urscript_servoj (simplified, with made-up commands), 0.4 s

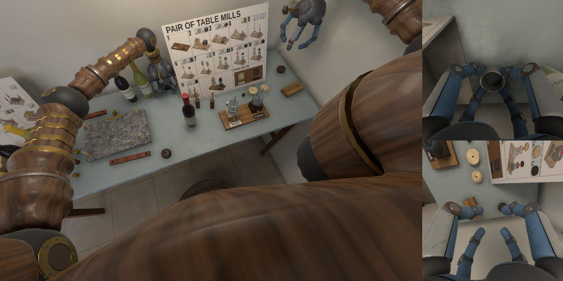R joints 76 86 -85 84 86 -95 62, 650 -649 1099, 0 1 -100, 58 -81 -1, 63, tips 0 -41 179, 41 0 179, 0 41 178, -41 0 179. L joints 13 70 -85 61 74 -84 -2, 791 1 885, -5 -5 -100, -65 76 0, 53, tips 0 36 179, 37 0 179, 0 -36 179, -36 0 179. Torso joints 400. Base. Camera 93 -23 1620, 36 -13 -92, -34 -94 0
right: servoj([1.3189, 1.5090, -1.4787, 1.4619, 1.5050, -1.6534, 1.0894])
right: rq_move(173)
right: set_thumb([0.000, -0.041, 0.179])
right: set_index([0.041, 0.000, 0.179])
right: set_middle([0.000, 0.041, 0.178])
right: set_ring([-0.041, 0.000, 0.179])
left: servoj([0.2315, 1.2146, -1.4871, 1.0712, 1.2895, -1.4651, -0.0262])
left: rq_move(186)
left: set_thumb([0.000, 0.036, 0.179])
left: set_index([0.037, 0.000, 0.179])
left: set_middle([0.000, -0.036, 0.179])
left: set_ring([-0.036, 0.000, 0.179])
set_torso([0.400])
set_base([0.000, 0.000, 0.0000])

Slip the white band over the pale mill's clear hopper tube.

right: set_middle([0.001, 0.041, 0.178])
right: set_ring([-0.041, 0.001, 0.179])
left: servoj([0.2341, 1.2189, -1.4835, 1.0770, 1.2911, -1.4718, -0.0244])
left: rq_move(206)
left: set_thumb([0.000, 0.029, 0.176])
left: set_index([0.026, 0.000, 0.174])
left: set_middle([0.000, -0.025, 0.174])
left: set_ring([-0.024, 0.000, 0.174])
set_base([0.000, 0.000, 0.0002])
